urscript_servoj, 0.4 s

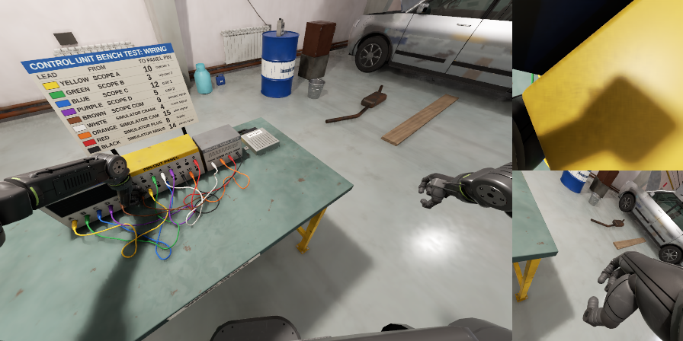R joints 116 111 -115 124 57 -67 49, 381 -493 188, 3 4 -100, 87 -50 0, 13, tips 14 21 90, 14 58 92, 5 36 62, -8 34 55, -17 33 50. L joints 84 50 -113 65 96 -64 141, 574 389 34, 36 -45 -82, 47 -67 57, 0, tips 12 -30 89, 16 -47 92, 5 -38 53, -8 -36 47, -19 -35 42. Torso joints 733. Base. Head -5 46. Camera 130 -8 604, 69 -6 -72, -9 -100 0
servoj([2.0261, 1.9421, -2.0074, 2.1588, 0.9944, -1.1623, 0.8596]) # right
rq_move(213) # right
set_thumb([0.014, 0.021, 0.090]) # right
set_index([0.014, 0.058, 0.092]) # right
set_middle([0.005, 0.036, 0.062]) # right
set_ring([-0.008, 0.034, 0.055]) # right
set_little([-0.017, 0.033, 0.050]) # right
servoj([1.4684, 0.8749, -1.9742, 1.1333, 1.6740, -1.1159, 2.4670]) # left
rq_move(255) # left
set_thumb([0.012, -0.030, 0.089]) # left
set_index([0.016, -0.047, 0.092]) # left
set_middle([0.005, -0.038, 0.053]) # left
set_ring([-0.008, -0.036, 0.047]) # left
set_little([-0.019, -0.035, 0.042]) # left
set_torso([0.733])
set_base([0.000, 0.000, 0.0000])
set_head([-0.0881, 0.8041])

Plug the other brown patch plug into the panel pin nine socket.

servoj([2.0260, 1.9376, -2.0100, 2.1563, 0.9934, -1.1615, 0.8626]) # right
set_thumb([0.013, 0.021, 0.090]) # right
set_little([-0.018, 0.033, 0.050]) # right
servoj([1.4600, 0.8547, -1.9648, 1.0852, 1.6872, -1.1203, 2.4326]) # left
set_thumb([0.018, -0.052, 0.075]) # left
set_index([0.020, -0.024, 0.073]) # left
set_ring([-0.008, -0.035, 0.047]) # left
set_little([-0.018, -0.035, 0.043]) # left
set_base([0.000, 0.000, 0.0001])
set_head([-0.0855, 0.8039])
